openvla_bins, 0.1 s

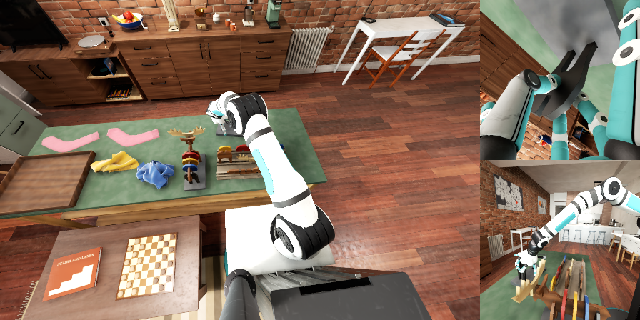R -122 -275 1075, 3 -6 100, -100 -7 3, 5, tips 0 -11 145, 100 -33 140, 5 9 146, -6 8 146, -100 -33 140. Camera 896, 0 -51 -86

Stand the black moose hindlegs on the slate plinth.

128 128 129 128 128 128 0 128 120 136 128 128 128 133 134 134 123 134 134 128 128 128
